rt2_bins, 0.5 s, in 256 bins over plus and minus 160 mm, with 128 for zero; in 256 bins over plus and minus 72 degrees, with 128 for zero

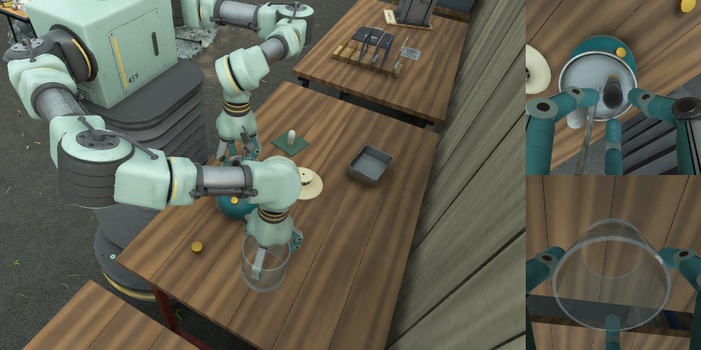R 581 -207 124, 0 0 -100, 93 -37 0, 103, tips 0 -61 147, 51 29 146, -52 29 146. L 409 -50 196, 0 0 -100, -20 -98 0, 34, tips 0 26 146, 22 -13 146, -21 -12 146. Base. Camera 707 -574 790, -26 63 -73, 88 46 7

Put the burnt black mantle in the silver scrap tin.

0 128 128 128 128 128 128 96 128 128 128 128 128 128 128 128 128 128 128 122 128 128 128 190 128 128 128 128 128 128 128 128 128 128 128 128
